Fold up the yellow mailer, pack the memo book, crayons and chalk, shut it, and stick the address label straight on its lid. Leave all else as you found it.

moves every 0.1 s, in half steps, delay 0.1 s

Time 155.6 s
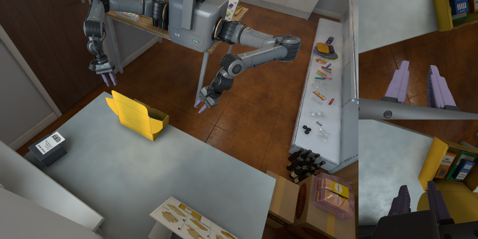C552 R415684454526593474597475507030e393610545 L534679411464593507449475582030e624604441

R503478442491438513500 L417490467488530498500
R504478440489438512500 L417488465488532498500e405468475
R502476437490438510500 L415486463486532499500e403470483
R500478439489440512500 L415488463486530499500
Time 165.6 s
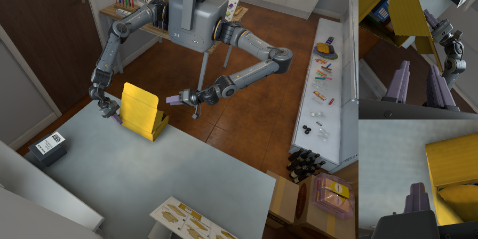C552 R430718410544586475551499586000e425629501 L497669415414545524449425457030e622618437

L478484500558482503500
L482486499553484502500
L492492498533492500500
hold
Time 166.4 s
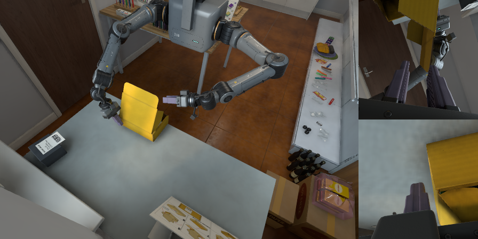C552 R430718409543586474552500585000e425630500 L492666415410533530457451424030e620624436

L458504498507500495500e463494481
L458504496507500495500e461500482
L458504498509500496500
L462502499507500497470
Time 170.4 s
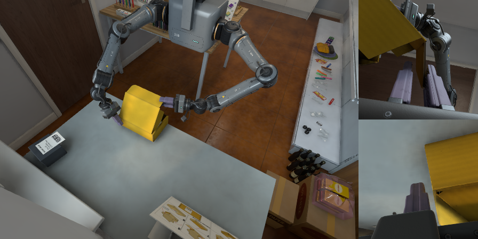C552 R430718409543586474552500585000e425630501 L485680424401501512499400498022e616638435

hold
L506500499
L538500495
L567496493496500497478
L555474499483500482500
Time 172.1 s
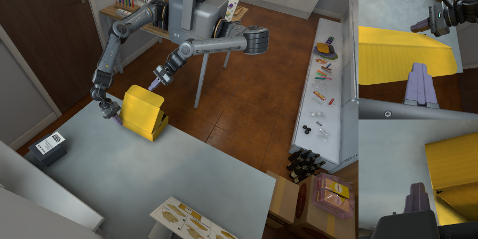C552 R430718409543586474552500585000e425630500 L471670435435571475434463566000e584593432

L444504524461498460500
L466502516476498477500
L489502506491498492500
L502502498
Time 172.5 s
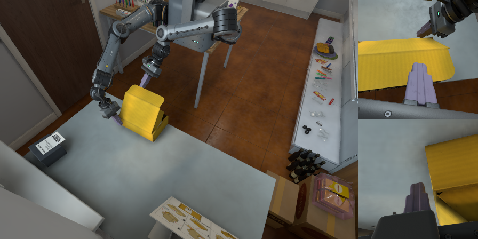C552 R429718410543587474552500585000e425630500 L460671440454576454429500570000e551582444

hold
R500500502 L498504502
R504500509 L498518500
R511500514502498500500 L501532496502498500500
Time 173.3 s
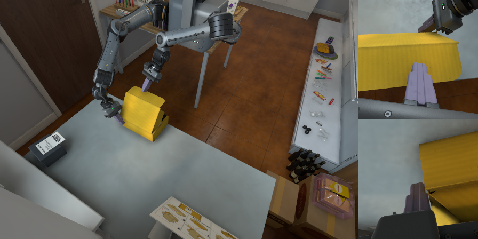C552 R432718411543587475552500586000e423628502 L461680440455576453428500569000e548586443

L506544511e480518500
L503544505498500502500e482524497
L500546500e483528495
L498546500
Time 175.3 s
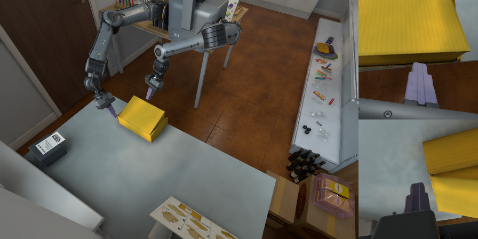C552 R421705416540585467562501578000e415620509 L466697445465587464428500570000e543596441

R457448573491550492500 L470494443505502497500
R480452580491548492500 L472520448
R504456586489546492500 L480532466
R515460591491546492500 L494540489
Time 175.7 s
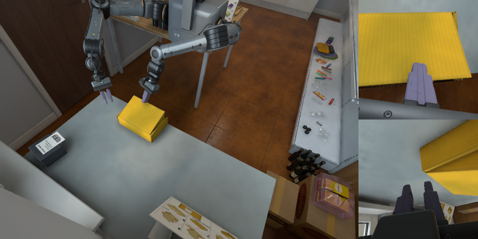C552 R413695431530581450584502554021e395615538 L461696435467588466429500570000e545596439

R518464585493542495500 L504540503500500498500e488518500
R512478551494526497500 L505540507e488516500
R505494515 L505538505500500500500e490520498
R502500498 L503540505
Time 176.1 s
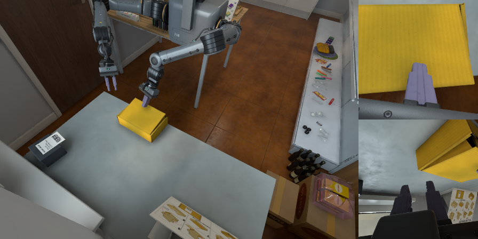C552 R416688448516576438597501526026e389615561 L461705435467588467429500570000e542601439

L502530500
L505484495500504500500
L513438484500512498500
L528434461501530494500
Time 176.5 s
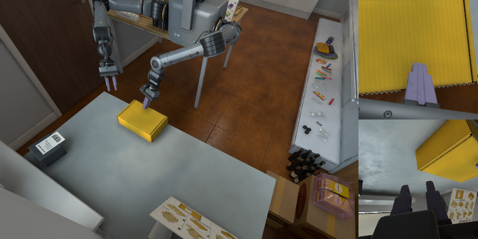C552 R416688448516577438596501526026e389616561 L462706434466588468431500572000e542603438

L544456441503550493500
L552468433503558493500e604494469
L555470429503560493500e592500477
L553472429504560491500e572498487
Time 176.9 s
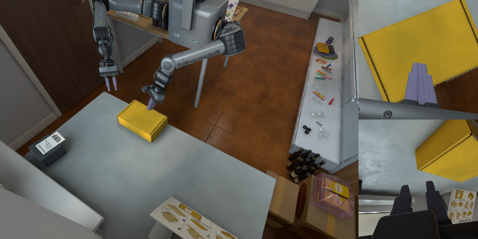C552 R417688447517577438596500526026e389615561 L472696421462591482461502592000e561596433

L551472426504562491500e554502492
L551472428503562493500e536510493
L549474434502556492500e517508495
L532484459501534494500
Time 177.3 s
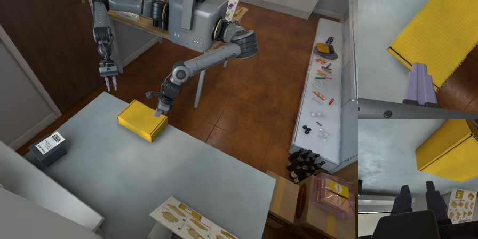C552 R416688447517577438596501526026e389616561 L483689405464593502507500600000e574597431

L509494487500512498500
hold
L500500502
hold
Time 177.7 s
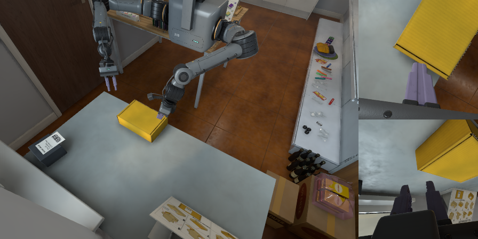C552 R416688447517577438596501526026e389615561 L485688402466594506517500599000e574597431

hold
R500500498
L500502498
R502500498
hold
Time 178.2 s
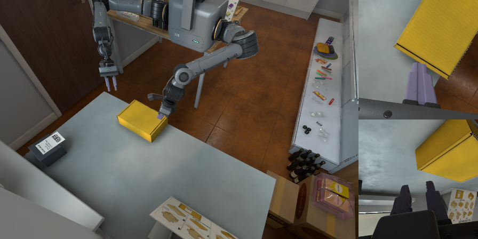C552 R416688447517577438596501526026e389615561 L486688402466594506517500599000e574597431

hold
hold
B504498505
B514491519
B528483537
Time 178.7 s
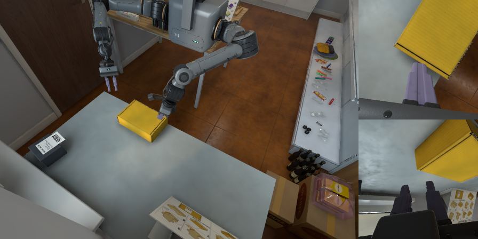C552 R417688446517577438596500527026e388615560 L486688402466594506516500599000e574597431

B538477550
B540476553
B535479547
B523485532
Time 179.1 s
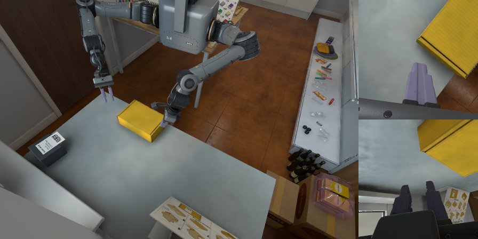C552 R416687422525577441592501540026e374615532 L491688387465594501503500600000e575597429

B509494513
hold
hold
hold
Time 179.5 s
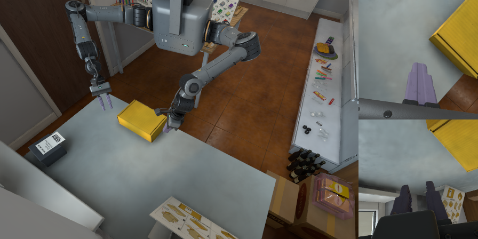C552 R418687412529577443589501545026e369615519 L494688381465594499497500600000e576597428

hold
hold
hold
hold
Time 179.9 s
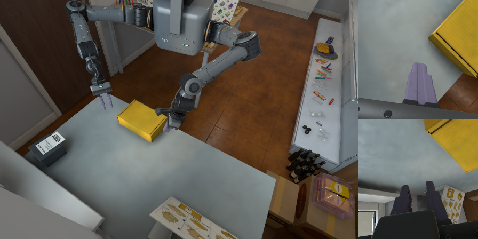C552 R418688413528577442589501545026e369615519 L495688382466594499497500600000e576597428

R500500498
R502496492498500498500
R507492485496500497500
R511490476493502495500e502510492
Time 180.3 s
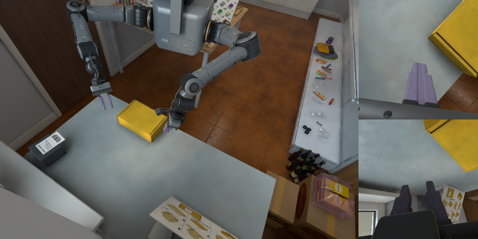C552 R418687412529576442589500545026e369615519 L495688382466594499497500600000e576597428

R515486466490502490500e502524488
R516480458488502488500e503528486
R518474450484504487500e503528486
R517468442483506484500e503530484
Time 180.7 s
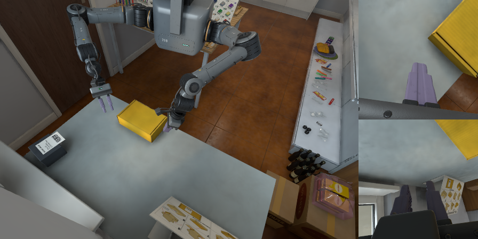C552 R421684405533570437590497544026e369619516 L495688382466594499497500600000e576597428

R514464438481506480500e506536481
R509462432480508478500e508542481
R503460431478512475500e509550483
R493456433477514473500e508552489
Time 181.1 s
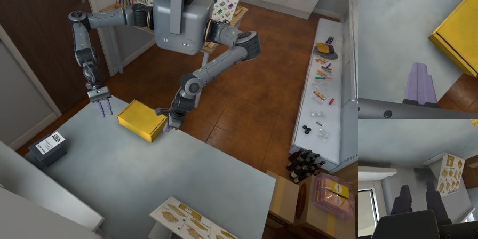C552 R425677391539555426591490540026e371627512 L495688382466594499497500600000e576597428

R478458433475518471500e510558492
R461462437476520469500e511566496
R446464445476524469500e515568499
R430474450476528469500e518572501
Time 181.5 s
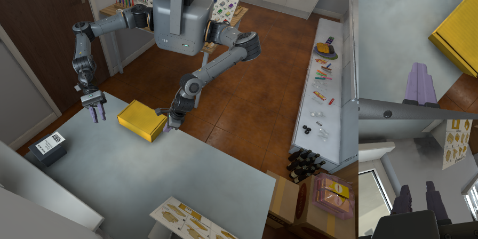C552 R421669378539536415592478533026e373640510 L495688382466594499497500600000e576597428

R427482455476530465500e522574500
R438484461477530459500e531580496
R459482468477530453500e543586490
R473486472478530447500e555592488
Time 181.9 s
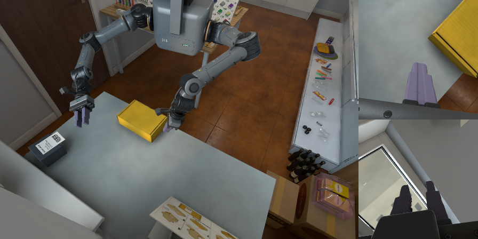C552 R405662366524508403588456518026e378656509 L495688382466594499497500600000e576597428

R469500484479532441500e565594490
R454520497483534440500e571592500
R435544512487536440500e574588506
R421566527491540441500e573580514
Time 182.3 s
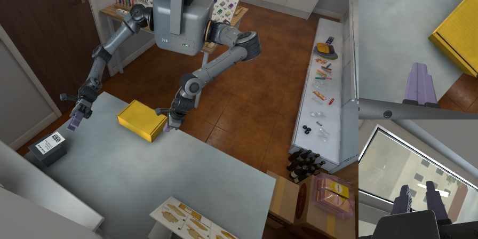C552 R399662363502490401568428509026e392675508 L495688382466594499497500600000e576597428

R417586541495540444500e571572520
R417598551497538451500e569562524
R423604558499538455500e564552525
R433604562500536459500e559544524
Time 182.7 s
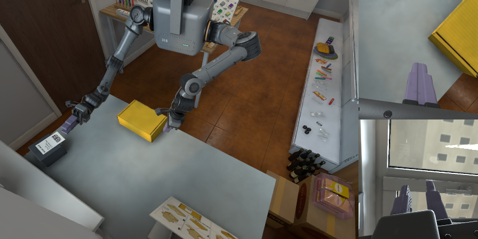C552 R379681371466492406529404498026e407691512 L495688382466594499497500600000e576597428

R445598563503532466500e551536522
R456586559503526474500e543528521
R468570549504520480500e534520515
R479550535503514484500e524514511
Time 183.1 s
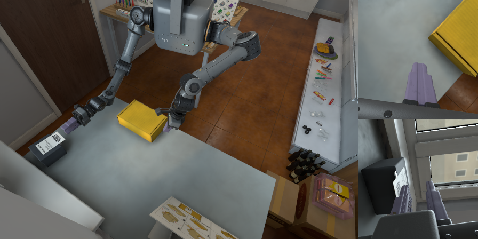C552 R365702385444505417502400493026e418699517 L495688382466594499497500600000e576597428

R488528520502510492500
R495510507
hold
hold
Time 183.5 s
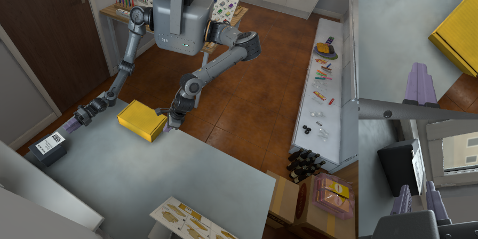C552 R362710391438510422494401492026e421701519 L495688382466594499497500600000e576597428

hold
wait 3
R502498500
hold
R500500502500500498500
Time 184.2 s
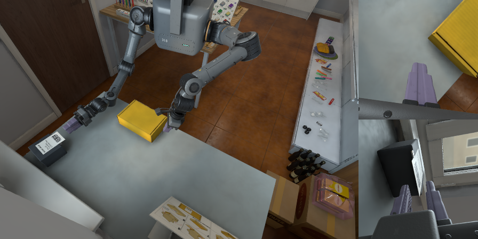C552 R362710391438510422494401492026e421701519 L495688382466594499497500600000e576597428

hold
R500500500
R494502491500500500497
R482504476500500500497
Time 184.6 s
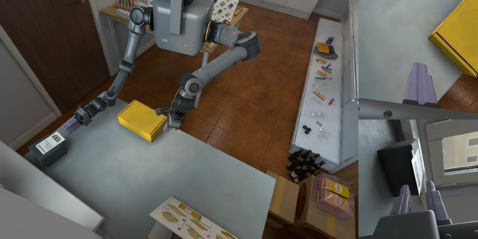C552 R362710391438511422493401492026e421701519 L495688382466594499497500600000e576597428

R474504466
R476502469
R478504475
R482504478500498500500
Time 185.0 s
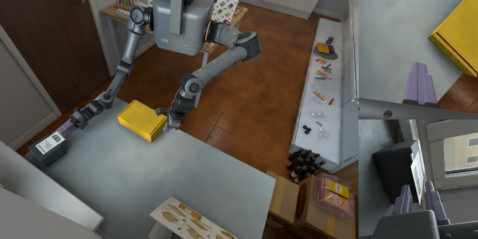C552 R358710385438511422493401492023e420698512 L495688382466594499497500600000e576597428

R485502481
R492500490
hold
hold
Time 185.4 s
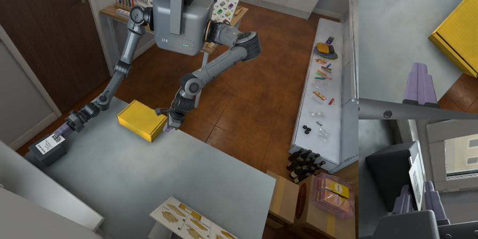C552 R354711381439510422494401492023e418695508 L495688382466594499497500600000e576597428

R502502502500500500477
R500500500
hold
hold
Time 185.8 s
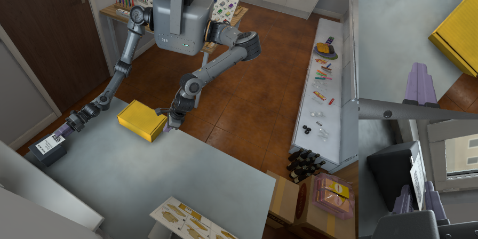C552 R355711381439510422494401492022e418695508 L495688382466594499497500600000e576597428

hold
hold
hold
hold
hold
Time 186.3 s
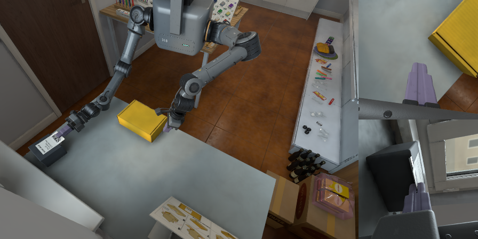C552 R355711381439510422494401492000e418695508 L495688382466594499497500600000e576597428

hold
R500502500
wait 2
R503480505
R508460512
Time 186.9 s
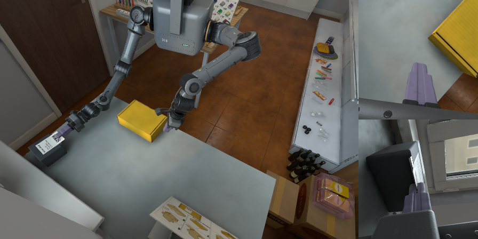C552 R355711381439510422494401492000e418695508 L495688382466594499497500600000e576597428

R516452521
R523454531
R540458546500498500500
R559466562
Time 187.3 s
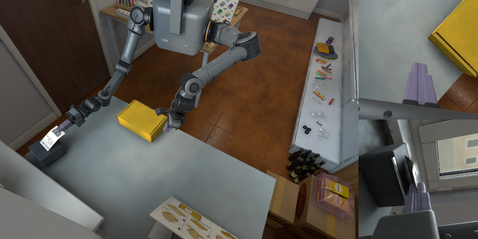C552 R357703384439511422494401492000e418698514 L495688382466594499497500600000e576597428

R578482562500498500500
R590492550500496500500
R597496537
R598500531500498500500
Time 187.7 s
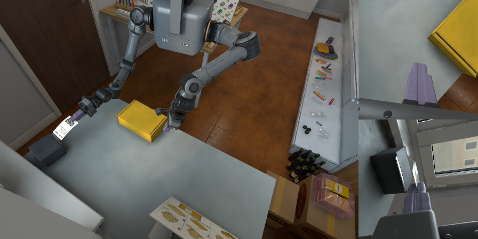C552 R374697398441511420493401491000e422704528 L495688383466594499497500600000e576597428

R598502531500498500500
R597502533500498500500
R599502534500496500500e556514527
R599502534
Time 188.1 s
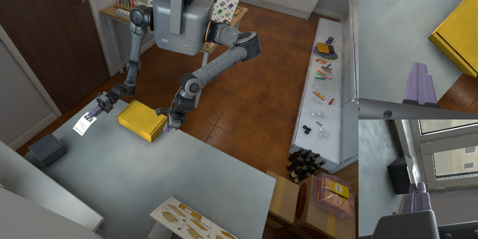C552 R396697405442512419493401491000e431708535 L495688382466594499497500600000e576597428

R597502533500498500500
R597502533502498498500
R597502533502496500500
R597502533
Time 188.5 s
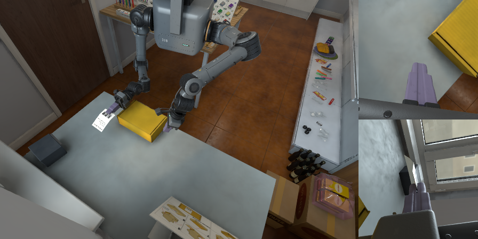C552 R418697413444513418493401489000e444710541 L495688382466594499497500600000e576597428

R597502533500498500500
R597502533500498498500 L495500505500502500500
R597502533500498498500 L468506530500512498500
R597502533500496500500 L438512559500522498500
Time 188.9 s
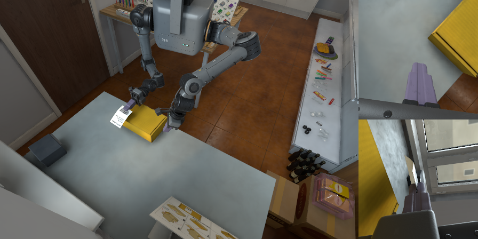C552 R439697421446513417493401489000e457710546 L495688383466594499498500600000e576597428

R595502535 L423516573498526498500
R588502531500498500500 L422516575498528498500
R556500517 L425514573501528496500
R518500503 L432512566501526496500
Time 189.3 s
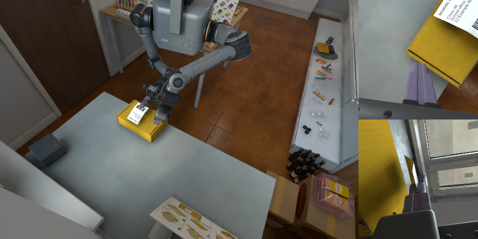C552 R460698428448514416493401488000e468708551 L479691397468595505517500599000e565597427

L455508540
L483502513500504500500
hold
hold
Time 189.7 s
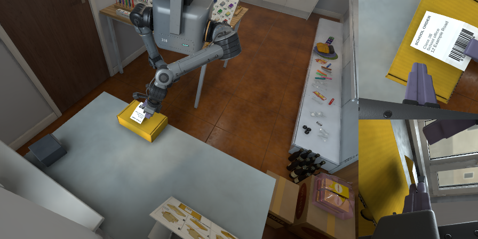C552 R462698429448514416493401488000e470708552 L469693407471595509528500596000e556598428

hold
hold
hold
R500500500 L500500500
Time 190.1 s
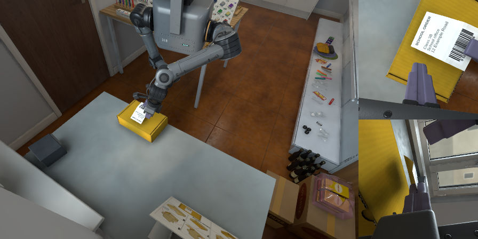C552 R463698429448514416493401488000e470708552 L470693407471595509528500596000e556598428

hold
hold
R500514502
R499528504 L495504503
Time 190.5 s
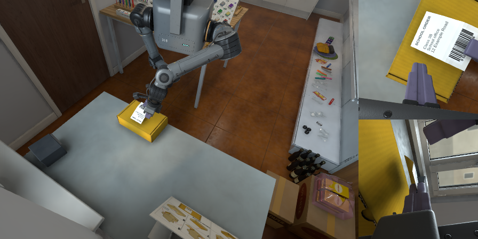C552 R463698429448514416493401488000e470708552 L470693407471595509528500596000e556598428

R501532506 L468522516498500498500
R501528506 L439542529497502495500
R500526508 L428554535497502493500
R502524509502500500500 L435554532
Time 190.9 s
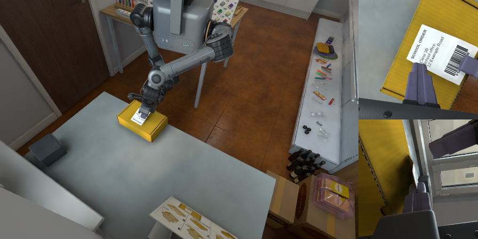C552 R463704430448513416493401489000e468708554 L463698410473596508529500596000e548601428

R503514505 L459546521498500498500
R504506501 L486536508
L498530500
L500528500
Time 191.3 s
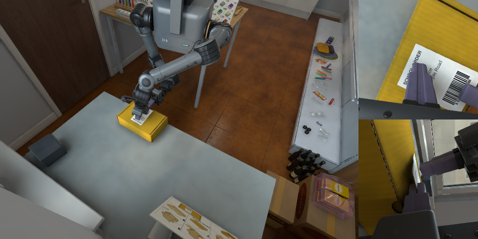C552 R463708431448514416493401488000e468708555 L454708415475597508529500596000e537608430

L500518500
hold
hold
hold
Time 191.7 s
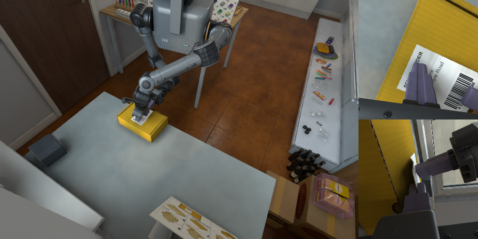C552 R463708430448514416493401488000e468708555 L453711414475597507529500596000e536609430

R500496502500500500520
hold
R500494502
hold
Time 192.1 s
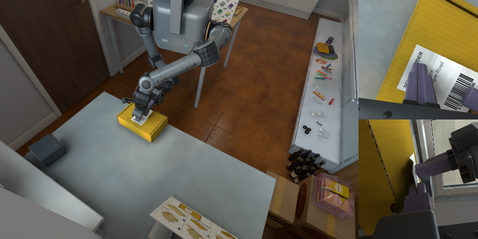C552 R463707430448514416493401488001e468708555 L453711414475597508529500596000e536609430

hold
R500498502
hold
hold
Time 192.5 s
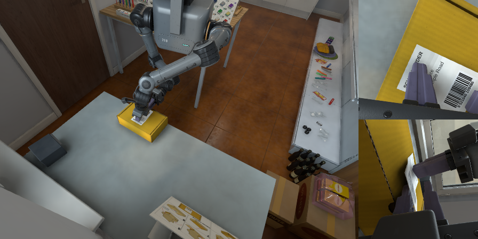C552 R463706430448514416493401488020e468708555 L453711414475597507529500596000e536609430

hold
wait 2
R502500500
hold
hold
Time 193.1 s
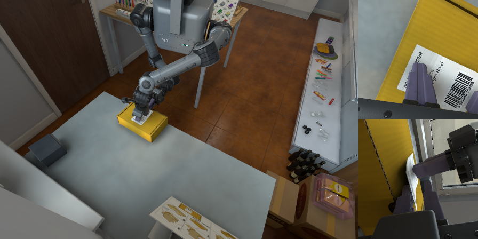C552 R464706431448514416493401488020e468708555 L453711414475597507529500596000e536609430

hold
R511500518
R520498534
R518496544
R507490546
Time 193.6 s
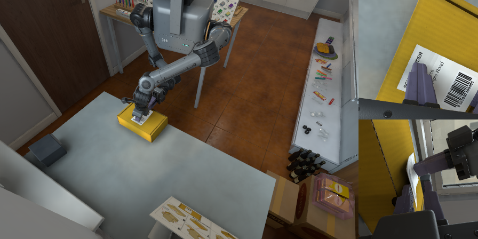C552 R466706434448514416493401488020e469707558 L453711414475597507529500596000e536609430

R478482551
R447474551500500500514 L500506502
R426476547 L500492502
R417484539 L503478507
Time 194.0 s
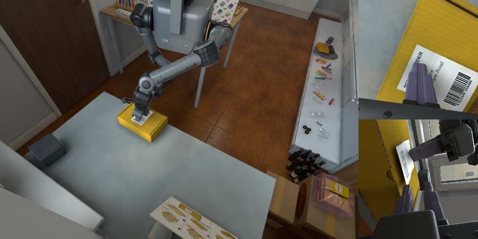C552 R461702445448514416493401487020e464706567 L453711414475597507529500596000e536609430

R413492528 L519480530e523472498
R411498517 L534498554
R411502517e416490522 L528518542
R417502516 L511524518
